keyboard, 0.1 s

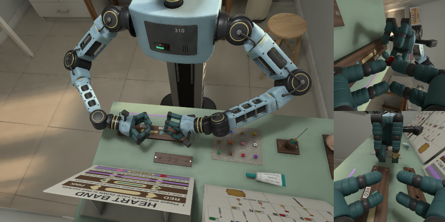R -140 775 371, 97 21 -15, -12 -16 -98, 18, tips 19 -17 109, 19 17 109, -19 17 109, -19 -17 109. L -91 759 374, -94 31 16, -28 -94 19, 5, tips 19 10 110, 19 -12 110, -19 -8 109, -19 8 108. Base. Camera 862, -9 86 50, 99 10 0

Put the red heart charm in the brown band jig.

R> d6 r1 s1 i1 l2 L> a2 r1 w3 i2 j4 x4
